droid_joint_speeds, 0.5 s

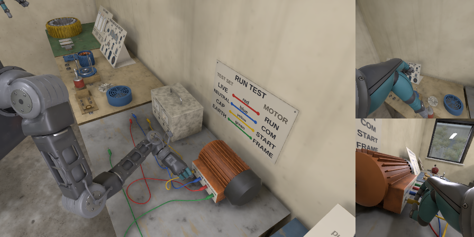R joints -21 14 16 100 -44 -96 128, 247 -606 35, 8 -55 -83, -67 -65 36, 0, tips 18 36 106, 19 56 108, 6 44 66, -10 41 59. L joints 53 47 -5 104 67 -90 33, 573 318 561, 20 -47 -86, -98 -2 -22, 96, tips 15 12 123, 21 -106 124, 4 -106 125, -13 -107 122. Torso joints 449. Base. Camera -310 -702 840, 73 20 -65, 26 -96 0

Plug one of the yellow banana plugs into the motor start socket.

[0.10, 0.03, 0.00, -0.08, -0.01, 0.00, -0.01, 1.00, 0.000, 0.000, 0.000, 0.000, 0.000, 0.000, 0.000, 0.002, -0.003, 0.000, 0.001, -0.003, 0.01, -0.01, -0.01, -0.01, -0.01, 0.00, 0.00, 0.00, 0.000, 0.000, 0.000, 0.000, 0.000, 0.000, 0.000, 0.000, 0.000, 0.000, 0.000, 0.000, 0.000, 0.000, 0.000, -0.002]
